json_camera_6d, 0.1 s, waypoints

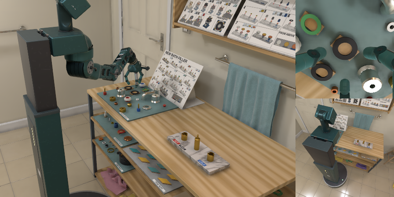R -89 -103 2136, -2 90 43, -72 28 -63, 68, tips 0 -42 152, 37 21 152, -37 21 152. Base. Camera 899, 1 -91 -42
{"arm": {"position": [-0.089, -0.103, 2.136], "rotation": [0.692, 0.318, -0.648, -0.722, 0.284, -0.631], "gripper": 0.068, "thumb": [0.000, -0.042, 0.152], "index": [0.037, 0.021, 0.152], "middle": [-0.037, 0.021, 0.152]}, "base": [0.000, 0.000, 0.000]}

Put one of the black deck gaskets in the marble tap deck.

{"arm": {"position": [-0.089, -0.098, 2.138], "rotation": [0.696, 0.314, -0.646, -0.718, 0.288, -0.634], "gripper": 0.068, "thumb": [0.000, -0.043, 0.153], "index": [0.037, 0.021, 0.153], "middle": [-0.037, 0.021, 0.153]}, "base": [0.000, 0.000, 0.000]}
